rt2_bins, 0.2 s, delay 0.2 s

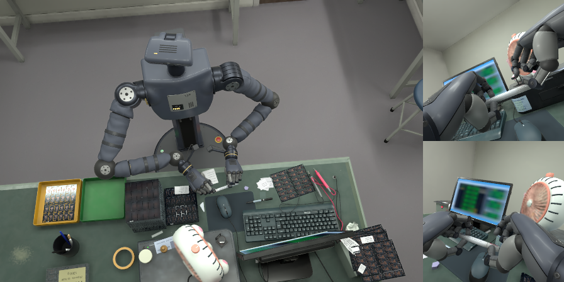R 470 62 910, 37 62 -69, 83 11 54, 13, tips 17 27 107, 17 67 108, 6 44 74, -10 40 66, -21 40 59. L 477 133 891, 82 -24 -53, -55 -7 -83, 1, tips 17 -34 106, 19 -56 108, 7 -44 63, -10 -42 56, -22 -42 51. Base. Camera 1017 -13 2531, -43 6 -90, 20 98 -3

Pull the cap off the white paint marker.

0 129 122 129 126 124 126 222 128 128 128 128 128 128 128 128 128 128 128 128 128 128 128 129 128 130 124 146 128 255 128 128 128 128 128 128 128 128 128 128 128 128 128 128 128 128 128 128
